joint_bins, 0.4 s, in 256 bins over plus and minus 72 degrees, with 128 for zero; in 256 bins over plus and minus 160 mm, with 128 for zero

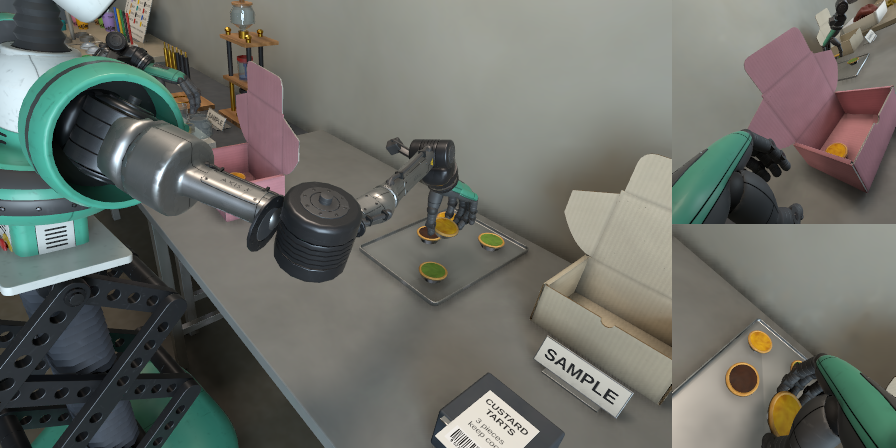R joints 64 69 -56 87 65 -55 23, 601 -427 90, 1 0 -100, 100 -8 1, 47, tips 16 13 124, 21 73 125, 4 78 125, -13 74 121, -28 90 109. L joints 8 40 28 119 87 -89 -30, 430 304 170, 12 -28 -95, -67 68 -29, 40, tips 14 -19 124, 21 -74 125, 4 -74 125, -13 -75 121, -28 -76 109. Torso joints 216. Base. Camera -153 -807 594, 62 56 -54, 70 -72 5

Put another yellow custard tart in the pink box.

127 136 124 164 112 118 163 83 127 129 128 128 128 128 128 128 128 128 128 128 128 128 128 128 128 128 128 128 128 128 106 128 128 128 128 128 128 128 128 128 128 128 128 128 128 128 128 128 128 128
